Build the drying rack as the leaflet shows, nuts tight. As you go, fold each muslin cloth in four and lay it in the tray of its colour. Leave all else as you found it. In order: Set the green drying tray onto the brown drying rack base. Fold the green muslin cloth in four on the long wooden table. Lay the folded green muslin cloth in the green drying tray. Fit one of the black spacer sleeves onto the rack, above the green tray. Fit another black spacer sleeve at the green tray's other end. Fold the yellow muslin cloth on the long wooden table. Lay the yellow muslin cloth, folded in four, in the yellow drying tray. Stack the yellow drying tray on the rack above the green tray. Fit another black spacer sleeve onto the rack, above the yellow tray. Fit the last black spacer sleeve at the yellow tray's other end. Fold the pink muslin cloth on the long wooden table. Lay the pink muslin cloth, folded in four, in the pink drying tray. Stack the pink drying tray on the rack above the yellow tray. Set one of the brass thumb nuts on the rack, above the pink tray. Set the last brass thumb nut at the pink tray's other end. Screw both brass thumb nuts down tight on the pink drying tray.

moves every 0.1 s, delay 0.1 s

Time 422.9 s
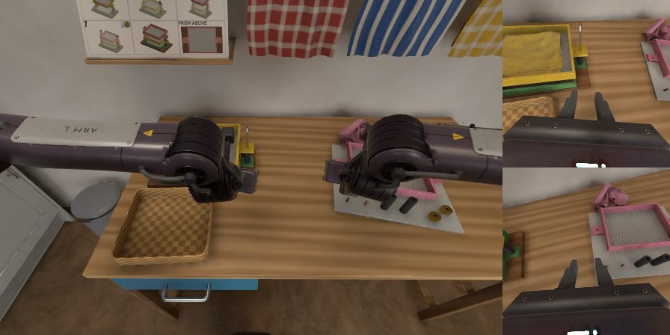C547 R559609347516571568597499477032e615537278 L494609344516571568597499478032e411542299 E500547

B493436500
B493435500
B492435499
B492436499
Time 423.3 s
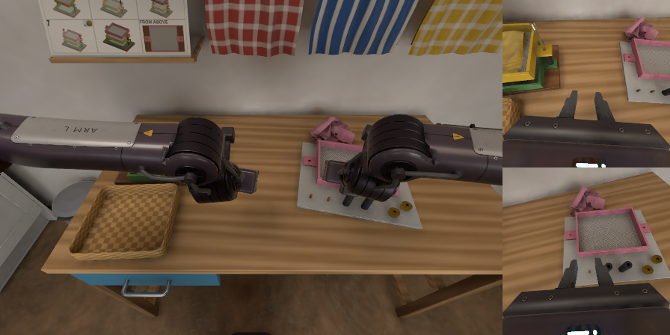C547 R559609347516571568597499477032e615537278 L494609344516571568597500478032e410542299 E500547

B493437500
B494438500
B493441500
B493444499
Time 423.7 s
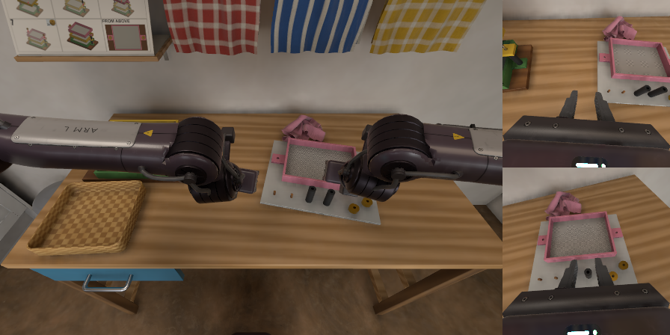C547 R559609347516571569597500477032e615537278 L494609344516571568597500478032e410542300 E500547

B494448499
B495451500
B495456500
B496462500
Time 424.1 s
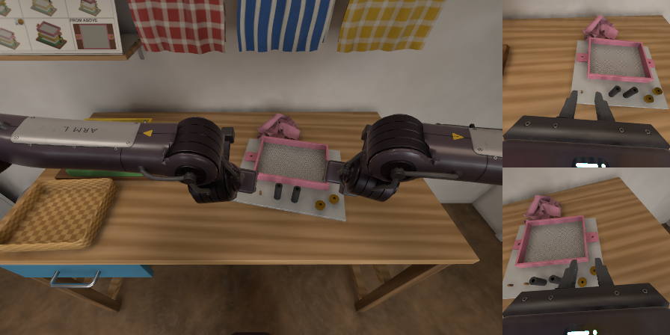C547 R559609347516571569597500477032e614537278 L493609344516571568597500478032e410542300 E500547

B496467500
B497473500
B497479500
B498486499
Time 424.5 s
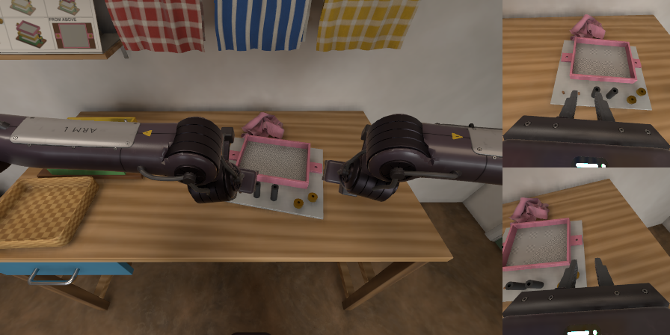C547 R559609347516571568597500477032e614537278 L493609344516571568598500478032e409542299 E500547

B499492500
hold
hold
hold
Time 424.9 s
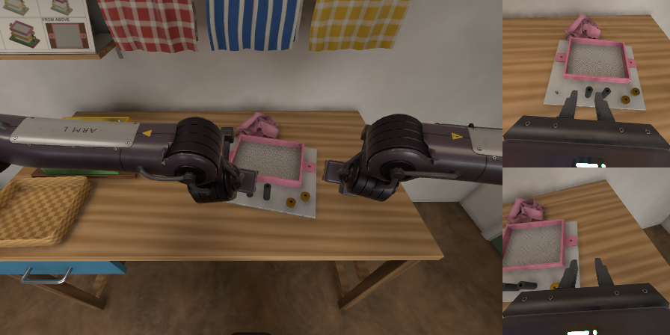C547 R559609347516571569597500477032e614537278 L493609344516571568598500478032e409542299 E500547

hold
hold
hold
hold
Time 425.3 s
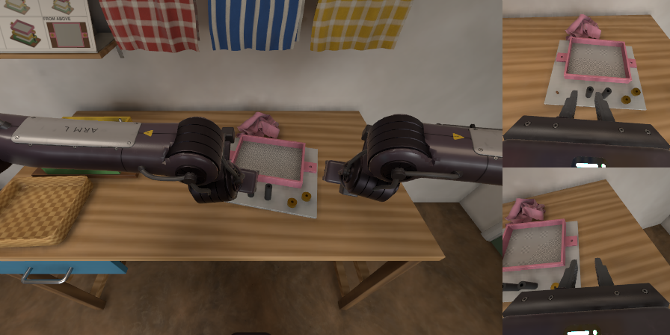C547 R559609347516571568597499477032e615537278 L494609344516571568597500478032e410542299 E500547

hold
L500503501
L502508503
L504513505
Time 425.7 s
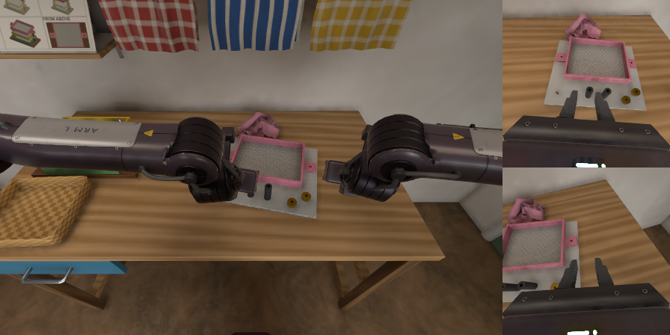C547 R559609347516571568597499477032e615537278 L494610345516571568597500478032e411542300 E500547

L506516508
L506518509501499500500
L506520509
L506519509
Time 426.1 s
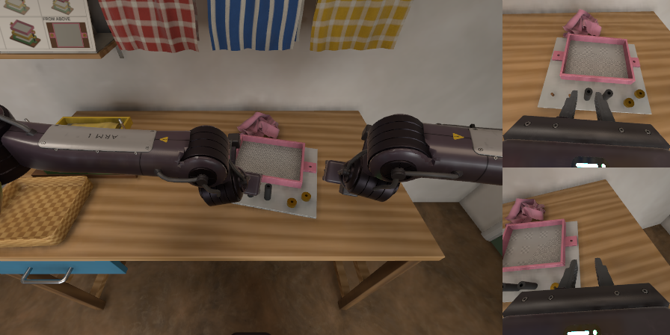C547 R559609347516571568597499477032e615537278 L496616348516571568598500478032e413546301 E500547

L505517508
L504513506
L503509504
L501505501
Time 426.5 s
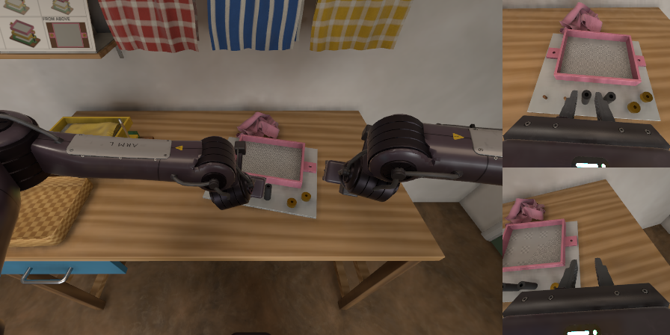C547 R559609347516571568597499477032e615537278 L499625352515571569598500479032e416551303 E500547

L500501499
hold
hold
L500501500
L500505501
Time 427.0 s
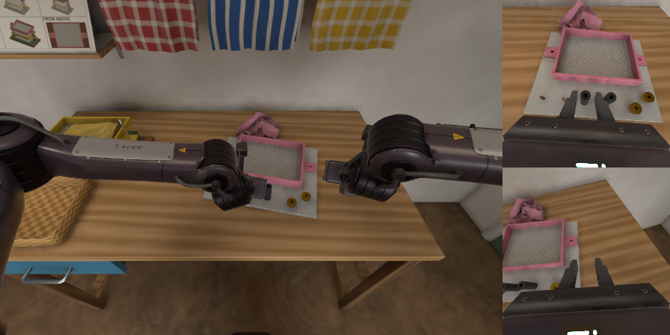C547 R559609347516571568597499477032e615537278 L499626353515571569598500479032e416551303 E500547

L500508502
L500510503
L500512504
L500514504
